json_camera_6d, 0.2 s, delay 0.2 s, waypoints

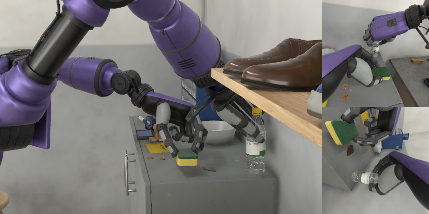R 303 88 1615, 70 66 26, -17 -20 97, 54, tips 27 43 217, 36 124 220, 7 123 219, -22 118 213, -48 122 191. L 82 138 1643, 19 87 -46, -98 11 -19, 41, tips 27 -44 219, 42 -110 219, 11 -113 220, -17 -71 113, -37 -68 103. Camera 1350, -1 -98 -20
{"right": {"position": [0.303, 0.088, 1.615], "rotation": [-0.690, 0.723, 0.028, -0.166, -0.196, 0.966], "gripper": 0.054, "thumb": [0.027, 0.043, 0.217], "index": [0.036, 0.124, 0.220], "middle": [0.007, 0.123, 0.219], "ring": [-0.022, 0.118, 0.213], "little": [-0.048, 0.122, 0.191]}, "left": {"position": [0.082, 0.138, 1.643], "rotation": [0.115, -0.488, -0.865, -0.975, 0.110, -0.192], "gripper": 0.041, "thumb": [0.027, -0.044, 0.219], "index": [0.042, -0.110, 0.219], "middle": [0.011, -0.113, 0.220], "ring": [-0.017, -0.071, 0.113], "little": [-0.037, -0.068, 0.103]}}

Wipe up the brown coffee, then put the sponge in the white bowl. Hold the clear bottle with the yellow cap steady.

{"right": {"position": [0.304, 0.088, 1.614], "rotation": [-0.693, 0.720, 0.035, -0.161, -0.202, 0.966], "gripper": 0.040, "thumb": [0.027, 0.059, 0.214], "index": [0.036, 0.112, 0.217], "middle": [0.007, 0.118, 0.218], "ring": [-0.022, 0.119, 0.213], "little": [-0.048, 0.122, 0.191]}, "left": {"position": [0.101, 0.142, 1.657], "rotation": [0.225, -0.484, -0.845, -0.934, 0.140, -0.329], "gripper": 0.025, "thumb": [0.026, -0.050, 0.217], "index": [0.041, -0.109, 0.220], "middle": [0.011, -0.110, 0.219], "ring": [-0.017, -0.071, 0.114], "little": [-0.037, -0.069, 0.103]}}
